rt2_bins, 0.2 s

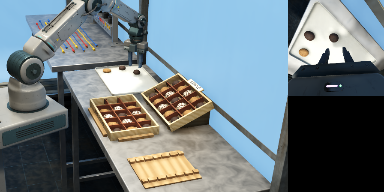R 691 85 927, 0 0 -100, 42 -91 0, 43. Base. Camera -678 -1529 1706, 61 68 -41, 76 -65 4

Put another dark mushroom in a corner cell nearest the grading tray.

0 143 139 121 128 128 128 156 128 128 128
